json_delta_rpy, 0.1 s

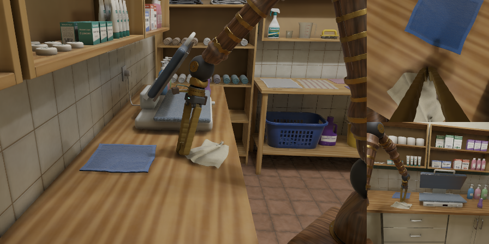R 603 299 924, 4 24 -97, 98 -19 0, 2. Camera -241 1030 1415, 72 -62 -32, -65 -76 0

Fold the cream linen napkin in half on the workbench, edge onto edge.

{"arm": {"grip": 0.00}}
